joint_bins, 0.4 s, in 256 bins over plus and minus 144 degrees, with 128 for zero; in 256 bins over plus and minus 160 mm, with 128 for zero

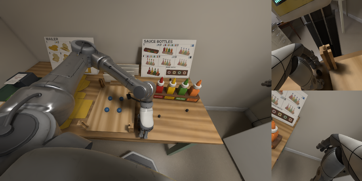R joints 54 105 -45 108 -87 59 -155, 538 -439 247, 0 0 -100, 100 0 0, 104, tips 9 -10 133, 25 112 135, 6 113 135, -11 113 131. L joints 79 45 -88 137 112 -60 -50, 298 62 18, -11 17 -98, 86 51 0, 38, tips 14 -24 134, 26 -78 135, 7 -77 135, -11 -43 71. Torso joints 697. Base. Camera 129 24 534, 62 22 -75, 33 -94 0

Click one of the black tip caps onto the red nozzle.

128 128 128 128 128 128 128 255 128 128 128 128 128 128 128 128 128 128 128 128 128 128 128 128 128 128 128 63 129 124 128 128 133 128 128 133 128 128 128 128 128 128 128 128
